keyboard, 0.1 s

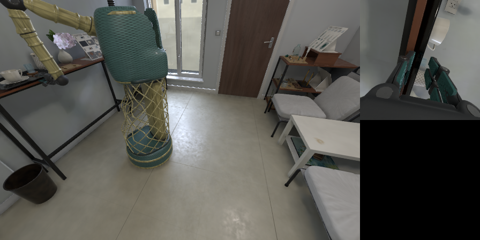R -1156 387 1145, -95 0 31, 0 -100 0, 34. Base. Camera 1409, -2 60 80, 100 3 0

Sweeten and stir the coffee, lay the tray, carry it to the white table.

> a1
